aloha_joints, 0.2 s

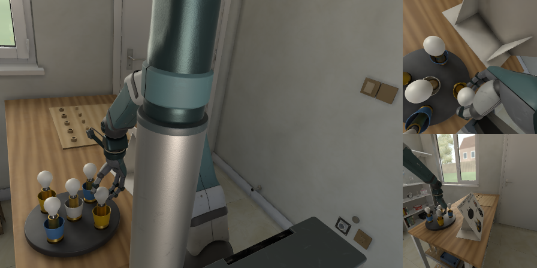R joints 0 28 107 46 76, 535 40 163, -15 58 -80, 19 -77 -60, 52, tips 15 13 124, 21 81 125, 4 80 125. Torso joints 614. Base. Camera -235 280 796, 71 -55 -44, -55 -82 14
[-0.008, 0.482, 1.868, 0.795, 1.333, 0.54, 0.015, 0.013, 0.124, 0.021, 0.081, 0.125, 0.004, 0.080, 0.125, 0.614, 0.000, 0.000, 0.000]

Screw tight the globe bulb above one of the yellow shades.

[-0.013, 0.520, 1.803, 0.813, 0.850, 0.54, 0.015, 0.013, 0.124, 0.021, 0.081, 0.125, 0.004, 0.080, 0.125, 0.614, 0.000, 0.000, 0.000]
